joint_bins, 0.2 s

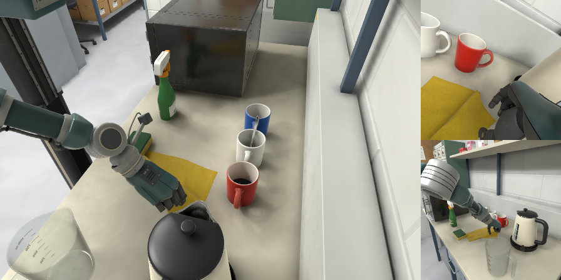R joints 76 61 -116 88 -149 26 -88, 572 -325 45, 6 18 -98, 97 -26 1, 24, tips 15 20 125, 15 74 125, 6 44 74, -10 40 66, -21 39 60. Torso joints 890. Camera 779 -685 621, -20 70 -69, 96 27 -1

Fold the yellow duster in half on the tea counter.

128 128 128 128 128 127 128 63 128 128 128 128 128 128 128 128 128 128 128 128 128 128 128 128
